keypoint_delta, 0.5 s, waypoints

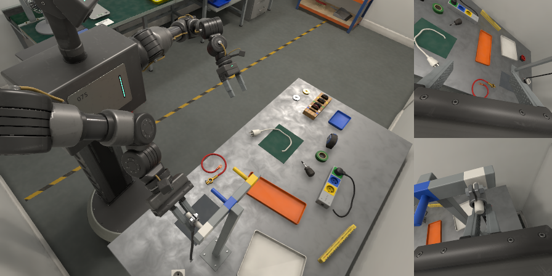R 14 644 203, 63 51 -59, -68 0 -73, 12. L 193 747 807, 49 59 -64, -55 -36 -75, 110. Base. Camera 1087, 6 80 59, 100 -8 0

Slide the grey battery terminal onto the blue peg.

R482498554491500490508500508 L499500501 B500500500
